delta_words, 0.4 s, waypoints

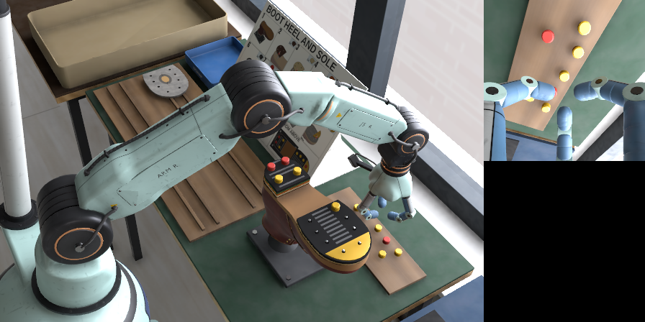R 319 1082 889, -1 100 0, 91 1 41, 25, tips 0 -21 132, 18 10 133, -18 10 132. Base. Camera 1947, 0 72 70, 100 -1 0

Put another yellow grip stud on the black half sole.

R left 1 down 60 near 1 ccw 1 tipright 1 open 1t500500500i500500500m500500500 B500500500
